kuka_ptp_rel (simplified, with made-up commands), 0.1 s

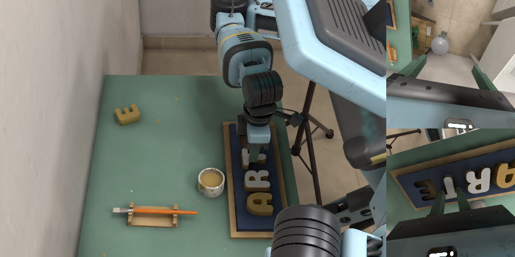R joints 121 26 -86 130 -90 94 -75, 346 -66 52, 0 0 -100, 1 100 0, 28. L joints 35 123 19 94 126 -105 14, 395 478 330, 0 0 -100, 0 100 0, 110. Torso joints 299. Base. Camera 525 749 1016, -3 -68 -73, -100 2 2

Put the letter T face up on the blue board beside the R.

R: PTP_REL {A1 -0.22, A2 0.04, A3 -0.21, A4 -0.14, A5 -0.36, A6 -0.11, A7 -0.19}
R: GRIP(15.5)
